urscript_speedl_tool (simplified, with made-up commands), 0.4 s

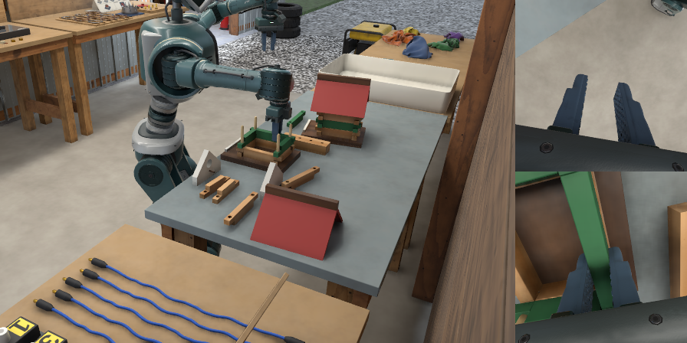R 91 663 1534, -1 100 1, 44 0 90, 17. L 60 454 1986, 0 100 2, -94 0 -35, 28. Base. Camera 736, 2 47 89, 100 -4 0

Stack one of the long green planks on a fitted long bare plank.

right: speedl(in_tool([0.000, 0.000, -0.002, 0.00, -0.01, 0.00]), a=5)
right: rq_move(175)
left: speedl(in_tool([0.000, 0.000, 0.000, 0.00, 0.00, 0.00]), a=5)
left: rq_move(190)
set_base([0.000, 0.000, 0.000])
